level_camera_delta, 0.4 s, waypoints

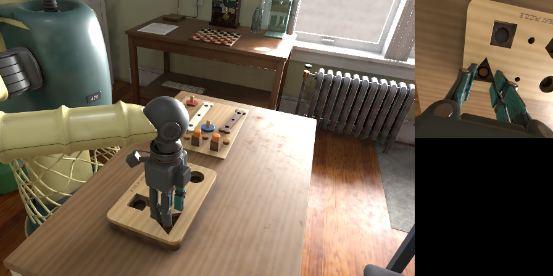R -58 520 486, 1 100 0, 46 0 89, 38. Camera 597, 3 55 83, 100 -6 0

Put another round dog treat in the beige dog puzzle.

R517429543500530501504
